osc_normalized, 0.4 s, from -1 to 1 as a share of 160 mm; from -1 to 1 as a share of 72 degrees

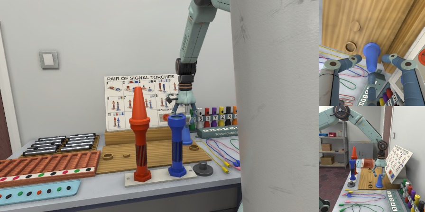R 565 -171 106, 0 0 -100, 91 -42 0, 52, tips 0 -34 146, 29 17 147, -29 17 147. Base. Camera -134 303 351, 88 -43 -19, -45 -89 -3

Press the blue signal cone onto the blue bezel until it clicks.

[0.002, 0.004, -0.323, 0.000, 0.000, 0.000, 0.27, 0.000, 0.000, 0.000, 0.000, 0.000, 0.000, 0.000, 0.000, 0.000, 0.000, 0.000, 0.000]
